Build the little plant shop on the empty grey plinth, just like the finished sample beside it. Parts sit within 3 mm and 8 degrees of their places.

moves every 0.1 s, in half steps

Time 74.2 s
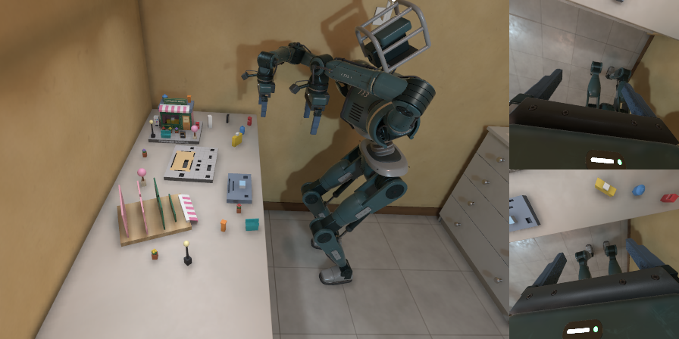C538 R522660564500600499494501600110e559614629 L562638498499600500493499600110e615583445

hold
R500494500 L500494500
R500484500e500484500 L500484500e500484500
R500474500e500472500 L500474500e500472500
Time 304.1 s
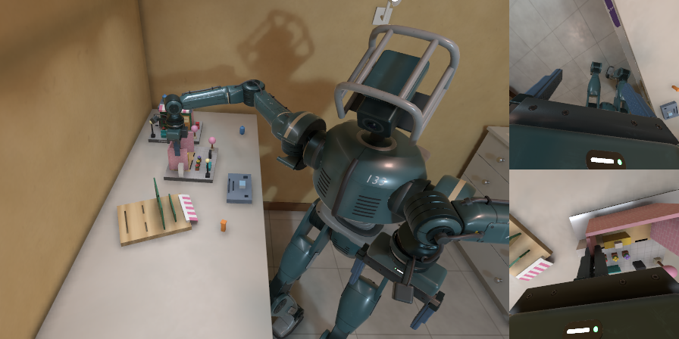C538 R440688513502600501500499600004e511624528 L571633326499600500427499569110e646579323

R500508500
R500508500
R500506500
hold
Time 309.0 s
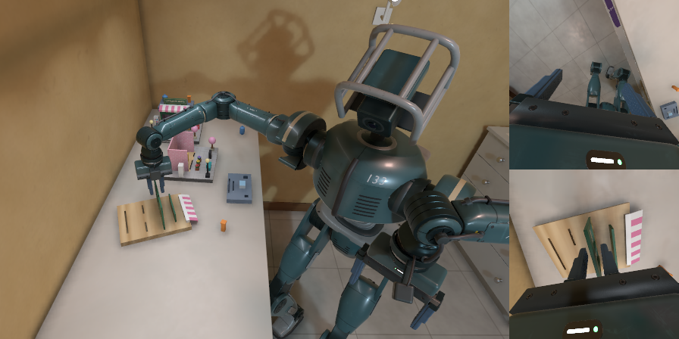C538 R431691457500600501592499538025e485629508 L571633326499600500427499569110e646578323

R500500500500500500475
hold
hold
hold
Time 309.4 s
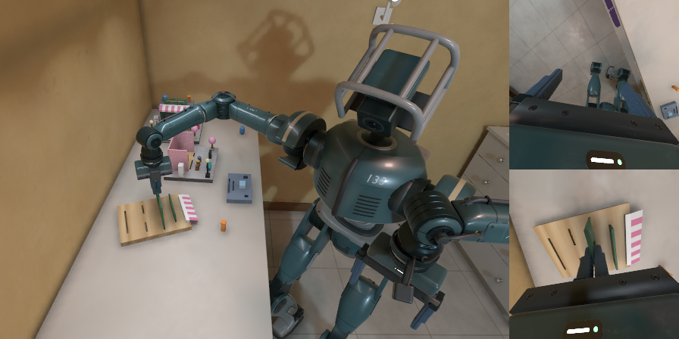C538 R431691457500600501592499538005e485629508 L571633326499600500427499569110e646578323

hold
hold
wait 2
R500478500
R501454504
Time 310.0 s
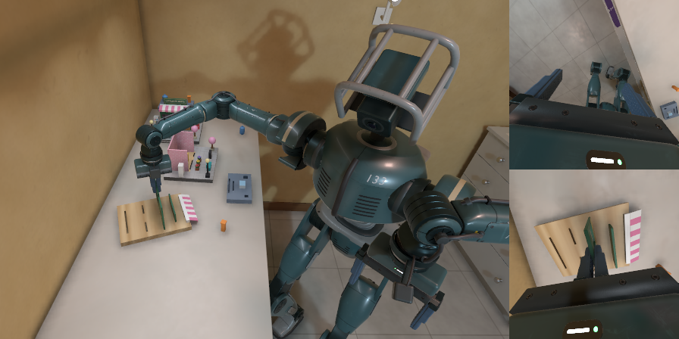C538 R431687457500600501593499538004e485629508 L571633326499600500427499569110e646578323

R507432524500504500500
R514422546500508500500
R518426570500512500500
R523436586500514500500e547490546
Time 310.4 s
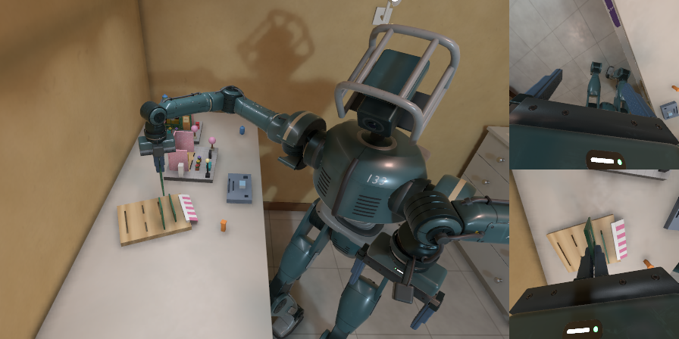C538 R435672468500600501595500532004e490626514 L571633326499600500427499569110e646578323

R527446593500514498500e551494545
R526452597500516498500
R528458599500516500500
R528462599500516500500
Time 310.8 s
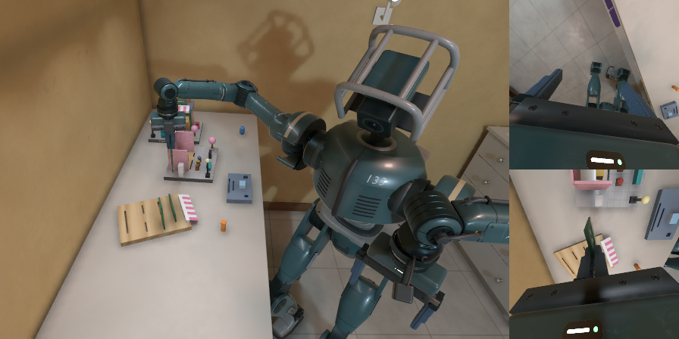C538 R441662489500600501598500520004e503624523 L571633326499600500427499569110e646579323

R529468601500518498500e560478533
R529474605500518498500e561458527
R529482605502518500500
R528492601502516500500
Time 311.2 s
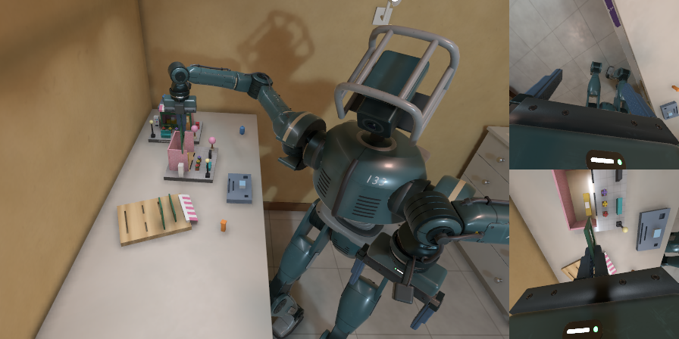C538 R447656511500600501600499507004e516618529 L571633326499600500427499569110e646579323

R524514588500514500500
R518536570500512500500
R510564544502508500500
R506586520
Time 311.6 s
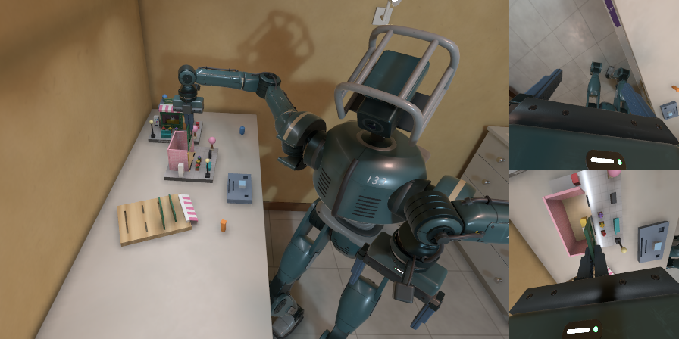C538 R451666524501600502600499500004e524618532 L571633326499600500427499569110e646579323

R503594507
R500590500
R499570498e498518501
R499548498e496518501
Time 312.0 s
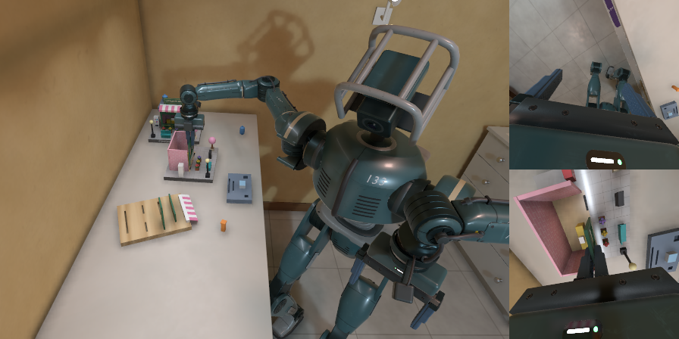C538 R451684524501600502600499500004e525621533 L571633326499600500427499569110e646579323

R500524500e500506500
hold
hold
hold
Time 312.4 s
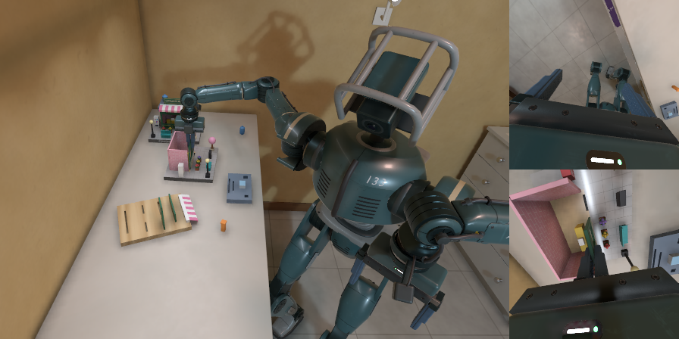C538 R451685524500600502600500500004e525622533 L571633326499600500427499569110e646579323

hold
R498502501498502500500
R494502501
R494504501
hold
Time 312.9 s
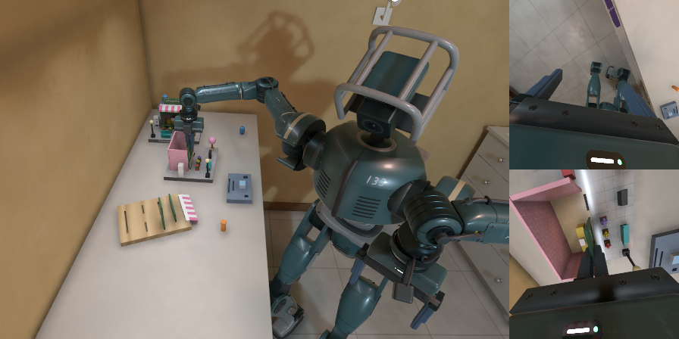C538 R450686524501600501600499499004e524622533 L571633326499600500427499569110e646579323

R500504502
R500506500
hold
R498504500
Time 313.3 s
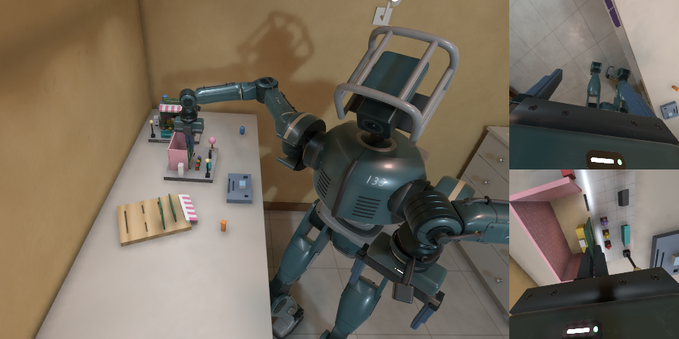C538 R450687525501600501600499499004e524622533 L571633326499600500427499569110e646579323

R500502500
hold
hold
R502502500
hold
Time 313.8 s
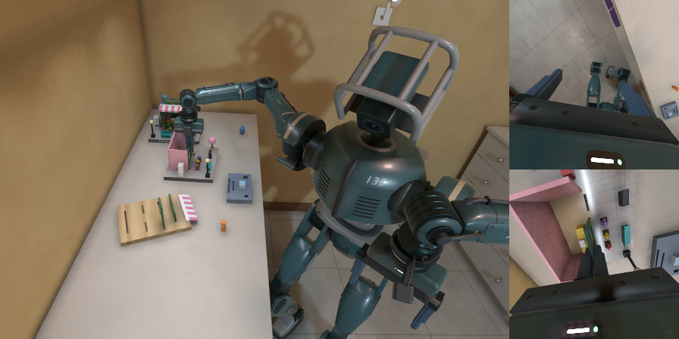C538 R450687525501600501600499499004e524622533 L571633326499600500427499569110e646579323

hold
R500502502
R498502501
R498500500
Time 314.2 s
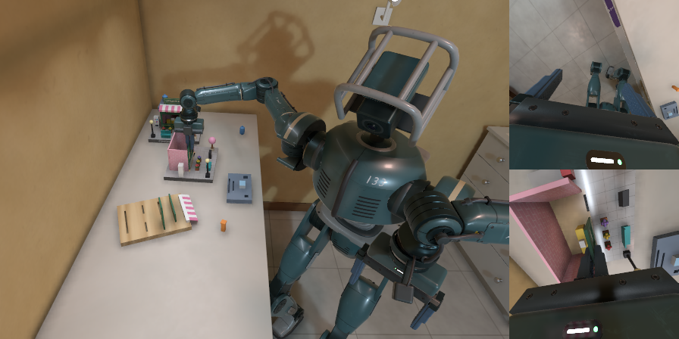C538 R450688525501600501600499499004e524623533 L571633326499600500427499569110e646579323

R499500498
R500502498
R500504500
R500508500
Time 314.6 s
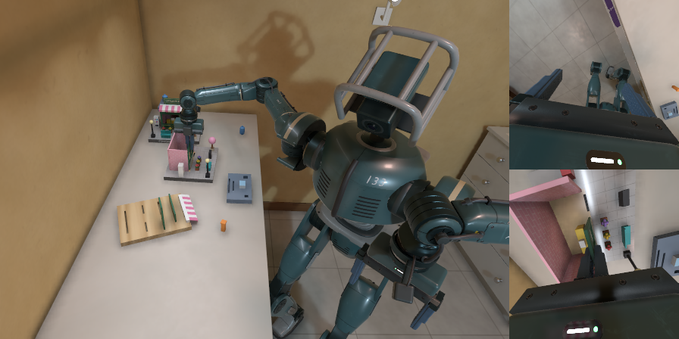C538 R450688525501600501600499499004e523622533 L571633326499600500427499569110e646579323

R500508500
R500508500
R500508500
R500506500
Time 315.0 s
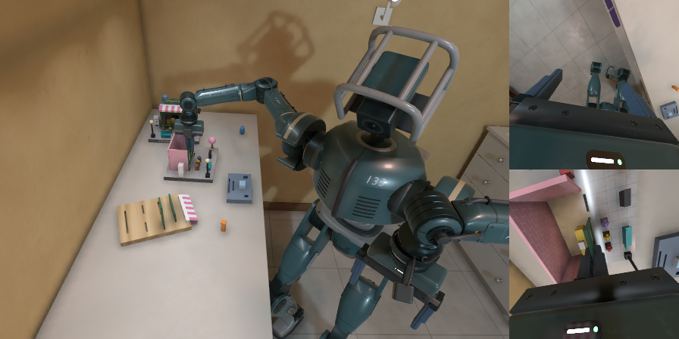C538 R450690525501600501600499499004e523623532 L571633326499600500427499569110e646579323

hold
hold
R500502500500500500514
R500500500
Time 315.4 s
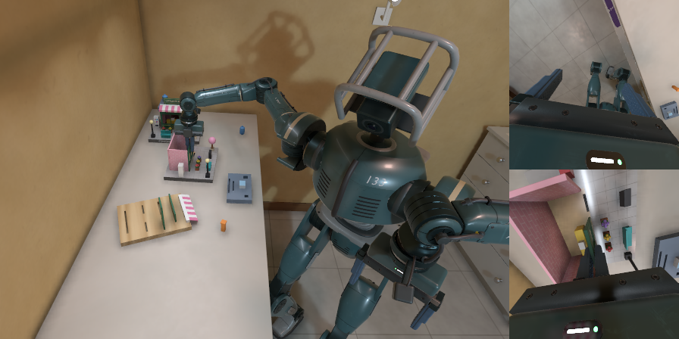C538 R450690525501600501600499499010e523623532 L571633326499600500427499569110e646579323

hold
hold
hold
hold
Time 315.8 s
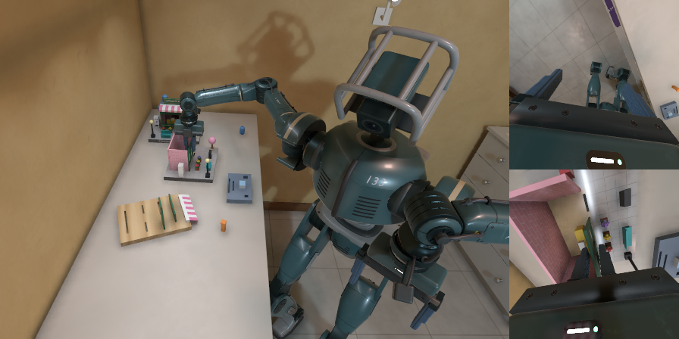C538 R450690525501600501600499499018e523623532 L571633326499600500427499569110e646579323

hold
hold
R500496498
R499474494
R497452485500498500507
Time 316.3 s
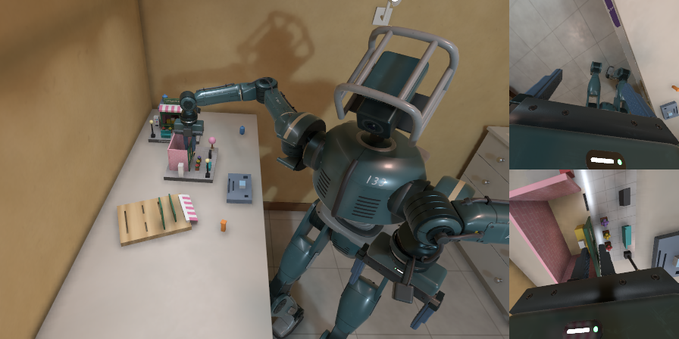C538 R450688524501600501600499499018e523622532 L571633326499600500427499569110e646579323

R497440462500494498500
R494440437500490498500
R492452414500488500500e471500491
R490470401500488500500e465508490
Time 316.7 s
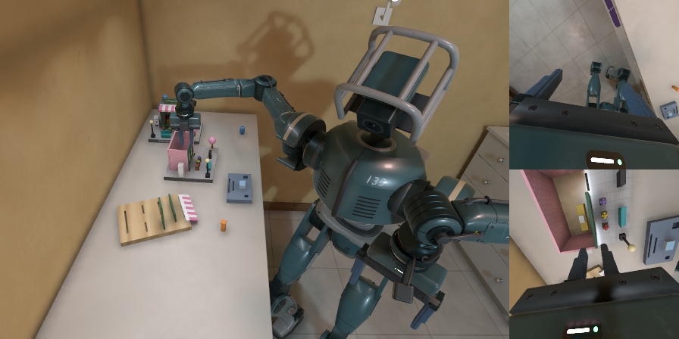C538 R449676512501600501600499506025e520621531 L571633326499600500427500569110e646579323

R487484396500488500500
R488492394498486500500
R490496395499486498500
R490496393500486500500
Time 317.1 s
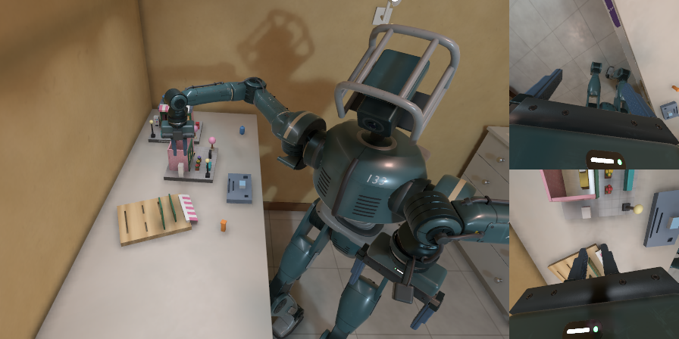C538 R446673489501600501599499515025e509622527 L571633326499600500427500569110e646578323

R488496392500486500500
R488496394500486500500
R488498394500486500500
R490498395498486500500
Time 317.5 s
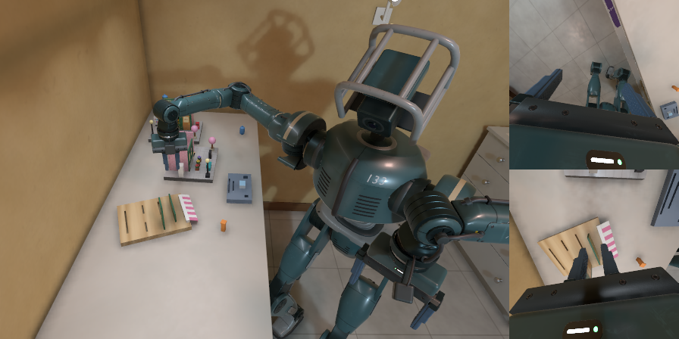C538 R443673466501600502597499526025e495624518 L571633326499600500427500569110e646578323

R490500395498486500500
R489506397500486500500
R490516405500488500500
R490524420500490500500
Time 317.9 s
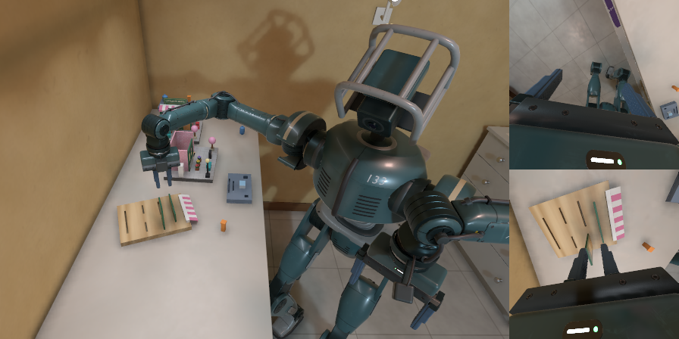C538 R441674444501600502594498535025e482629504 L571633326499600500427499569110e646578323

R494530447500494500500
R496530472
R498518489
R500506498
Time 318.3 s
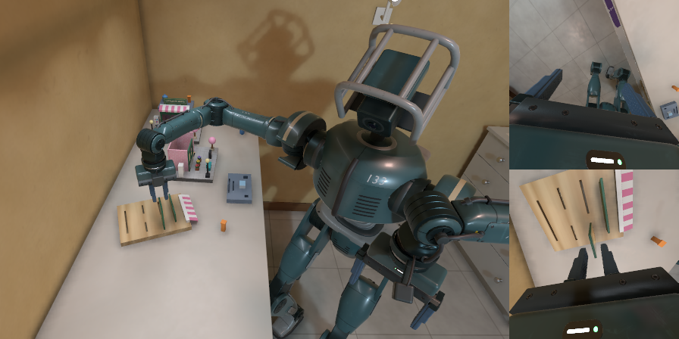C538 R440680436501600502593498537025e478631499 L571633326499600500427500569110e646578323

hold
hold
R496522501500498502500
R495542503
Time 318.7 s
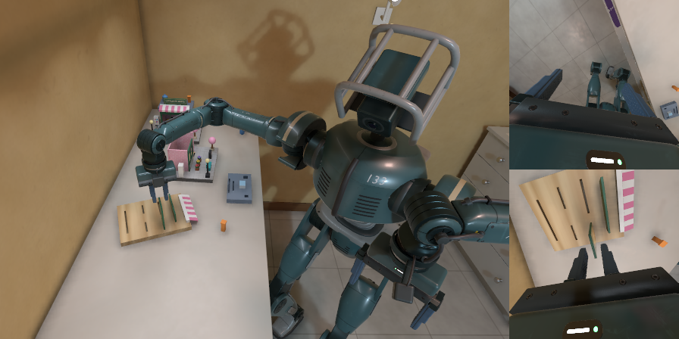C538 R439682436501600502592499538025e479631499 L571633326499600500427499569110e646578323

R497546503498500501500
R498534501
R500524500
R500516500
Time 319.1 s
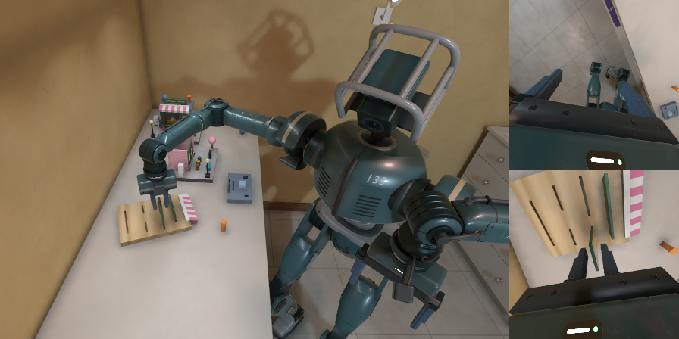C538 R439690437500600501592500538025e479632500 L571633326499600500427499569110e646578323

hold
hold
R500500500500500500475
hold
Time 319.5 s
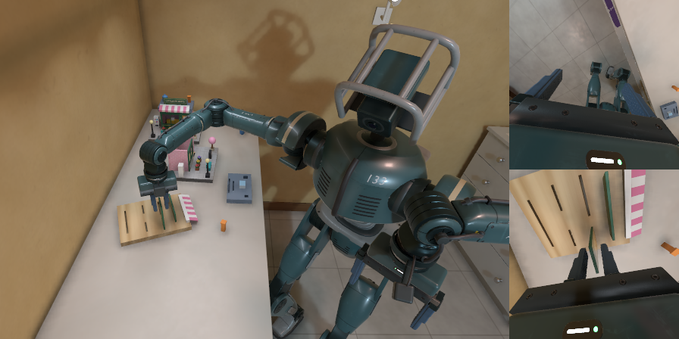C538 R439691437500600501592500538021e479632500 L571633326499600500427499569110e646578323

hold
hold
hold
hold
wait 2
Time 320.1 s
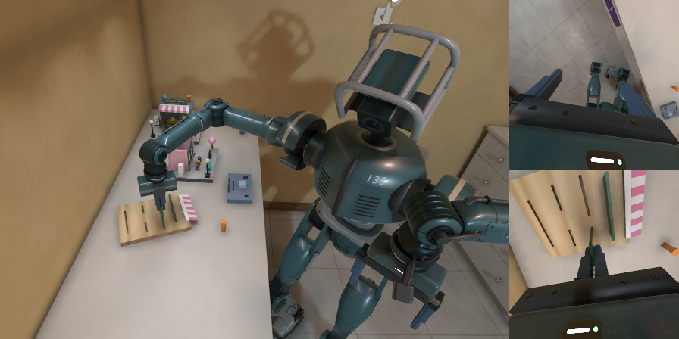C538 R439691437500600501592500538004e479632500 L571633326499600500427499569110e646578323

R500478500
R501454506
R503436530500504500500
R506432555500506500500
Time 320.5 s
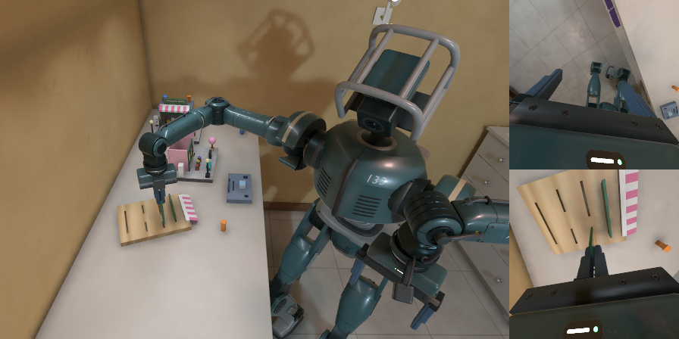C538 R439682439500600501593500537004e480631502 L571633326499600500427499569110e646578323

R508436578500508500500
R511444593500510500500
R511454601500510500500e554482560
R511458603500510498500e555488554
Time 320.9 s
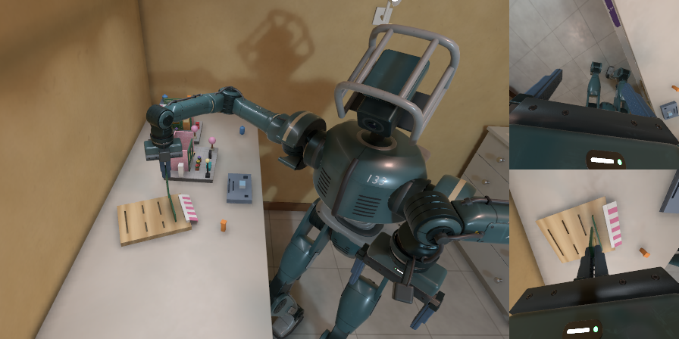C538 R442670458499600500595500531004e491626514 L571633326499600500427499569110e646579323

R510464605500512498500e556490548
R510468607502512500500e557490544
R512470608502512500500
R512470608500512500500
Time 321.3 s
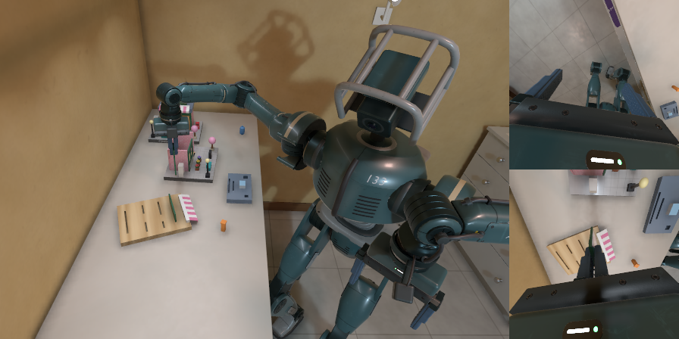C538 R444662481500600501597500522004e503624524 L571633326499600500427499569110e646579323

R511474609500512498500
R511476609500510498500e554464523
R511478609500510500500e555452519
R509478609501512502500e548468515
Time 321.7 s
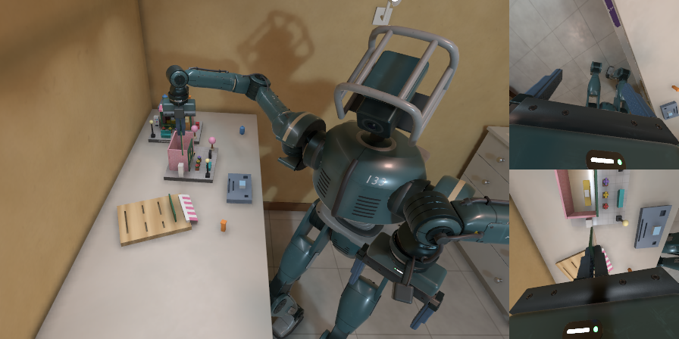C538 R447657505501600500599499514004e516617529 L571633326499600500427499569110e646579323

R509482609502512500500e538482511
R511490611500512500500e531478507
R511498611500512500500e528478504
R511508609502512500500
